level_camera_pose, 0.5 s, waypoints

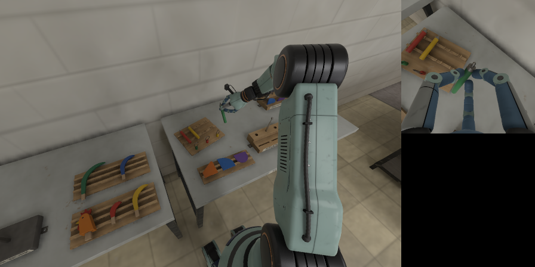R 125 566 662, -54 76 36, 73 21 65, 16, tips 0 -17 146, 12 9 145, -13 9 145. Base. Camera 720, 0 76 65, 100 0 0
R531641416446576536573521565016t500500500i500500500m500500500 B500500500

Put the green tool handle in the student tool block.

R553637406437545563574511566001t500504499i499497500m500498500
